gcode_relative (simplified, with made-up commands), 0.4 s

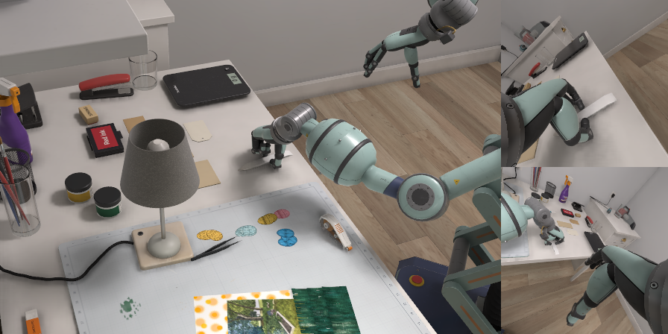R 451 43 219, 0 0 -100, 100 0 0, 96, tips 15 -12 123, 21 106 124, 4 106 125, -13 107 122. L 691 203 -3, 4 5 -100, -82 57 -1, 10, tips 17 -29 107, 18 -64 108, 6 -45 63, -11 -43 56. Camera 295 1382 984, 27 -73 -63, -92 -38 4

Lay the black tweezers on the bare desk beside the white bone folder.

T2 G91 G1 X-0.2 Y19.9 Z36.2 A0.6 B-0.5 C0.6 S16.9
T2 M100 (thumb) -0.1 4.6 0.0
T2 M100 (index) -1.2 -5.5 0.0
T2 M100 (middle) 0.0 1.6 6.1
T2 M100 (ring) 0.3 1.2 4.5
